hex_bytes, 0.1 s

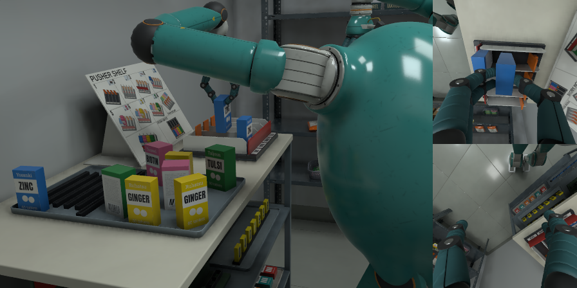R 411 153 1334, 0 100 1, -86 1 -51, 126, tips 0 -75 146, 12 74 147, -12 74 147. L 6 221 1295, 5 99 13, -94 1 34, 25, tips 0 21 145, 12 -20 147, -12 -21 147. Base. Camera 400, -1 27 96, 100 4 0

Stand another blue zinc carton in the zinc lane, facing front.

8008008008008008000008008008008008008008008008007F07FC8238117FA7EEEB8800800800800800800800800800800800800
